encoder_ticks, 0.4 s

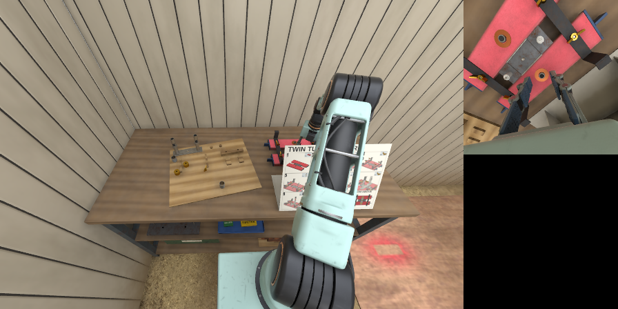R joints 24 57 -3 72 3 52 4, 584 -263 66, 0 0 -100, -52 -86 0, 45. Torso joints 444. Base. Head -2 48. Camera -2 132 728, 66 -2 -75, -3 -100 0
2317,2693,2013,2866,2087,2636,2090,45,444,0,0,2048,2026,2599

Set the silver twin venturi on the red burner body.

2260,2594,2024,2926,2078,2663,2106,35,444,0,0,2048,2027,2598
